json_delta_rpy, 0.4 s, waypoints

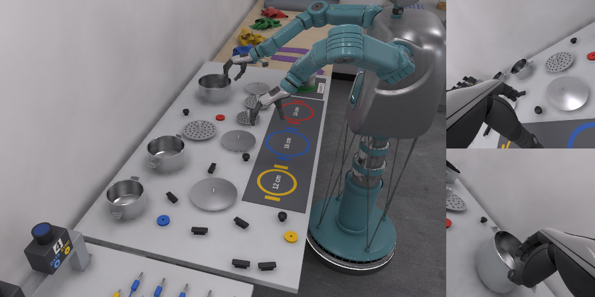R 692 -143 956, 36 9 -93, 90 24 37, 29, tips 15 25 124, 21 69 125, 4 69 125. L 443 297 1025, 1 0 -100, -87 -50 0, 96, tips 15 12 123, 21 -106 124, 4 -106 125. Base. Camera 281 1508 1796, 21 -77 -60, -96 -26 0

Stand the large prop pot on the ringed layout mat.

{"right": {"position": {"x": 1.1, "y": 2.0, "z": -44.4}, "rotation": {"roll": 0.6, "pitch": -0.3, "yaw": 0.0}, "grip": 0.30, "thumb": {"thumb_x": 0.1, "thumb_y": -0.3, "thumb_z": 0.1}, "index": {"index_x": 0.0, "index_y": 0.2, "index_z": 0.0}, "middle": {"middle_x": 0.0, "middle_y": -0.4, "middle_z": 0.5}}, "left": {"position": {"x": 0.1, "y": 0.0, "z": 0.1}}}
